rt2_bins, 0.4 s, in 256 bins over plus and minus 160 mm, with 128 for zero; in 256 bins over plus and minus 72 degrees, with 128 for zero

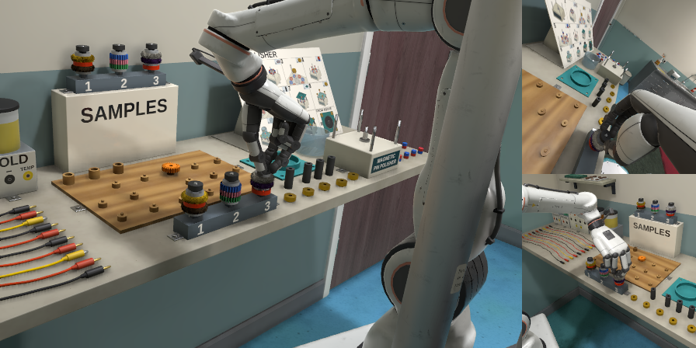R 500 26 95, 2 0 -100, 19 -98 1, 9, tips 10 52 174, 35 83 177, 8 81 175, -15 60 79, -31 59 72. Base. Camera -360 558 463, 80 -49 -36, -49 -87 10

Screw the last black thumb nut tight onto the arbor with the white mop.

0 127 127 127 128 127 124 255 128 128 128 128 128 128 128 128 128 128 128 128 128 128 128 128 128 128
